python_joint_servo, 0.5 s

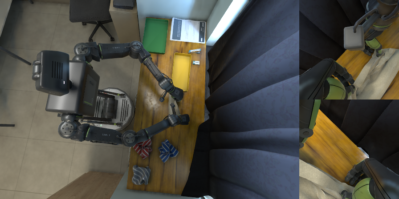R joints 78 9 -97 39 -105 41 -152, 700 -84 769, -3 3 -100, 98 20 -2, 21, tips 15 29 124, 21 65 125, 4 65 126, -13 66 121, -28 68 110. L joints 73 21 -79 72 50 -56 40, 642 47 832, 4 -4 -100, -95 30 -5, 0, tips 16 -42 123, 22 -56 126, 4 -53 124, -13 -49 122, -27 -50 109. Torso joints 355. Base. Camera 467 -190 1922, -2 20 -98, 100 8 0
right.servo_j([1.360, 0.162, -1.696, 0.677, -1.832, 0.720, -2.659])
right.gripper.move(0.021)
right.move_thumb(0.015, 0.029, 0.124)
right.move_index(0.021, 0.065, 0.125)
right.move_middle(0.004, 0.065, 0.126)
right.move_ring(-0.013, 0.066, 0.121)
right.move_little(-0.028, 0.068, 0.110)
left.servo_j([1.277, 0.361, -1.376, 1.260, 0.874, -0.977, 0.703])
left.gripper.move(0.000)
left.move_thumb(0.016, -0.042, 0.123)
left.move_index(0.022, -0.056, 0.126)
left.move_middle(0.004, -0.053, 0.124)
left.move_ring(-0.013, -0.049, 0.122)
left.move_little(-0.027, -0.050, 0.109)
torso.move(0.355)
base.move(0.000, 0.000, 0.000)

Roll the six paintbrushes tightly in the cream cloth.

right.servo_j([1.354, 0.156, -1.692, 0.664, -1.825, 0.715, -2.680])
right.move_middle(0.004, 0.065, 0.125)
right.move_ring(-0.013, 0.065, 0.121)
right.move_little(-0.027, 0.067, 0.110)
left.move_thumb(0.018, -0.059, 0.116)
left.move_index(0.020, -0.043, 0.121)
left.move_middle(0.005, -0.050, 0.123)
left.move_ring(-0.013, -0.050, 0.122)
